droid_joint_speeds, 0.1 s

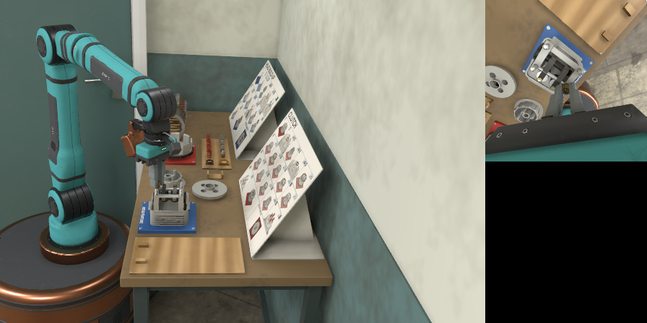R joints 60 -2 101 0 81 168, 347 -494 117, 0 0 -100, -74 -67 0, 13. Camera 265 -1710 776, 23 87 -44, 97 -22 7

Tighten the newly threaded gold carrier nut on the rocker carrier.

[0.00, 0.01, 0.00, 0.01, 0.00, -0.01, 0.74]
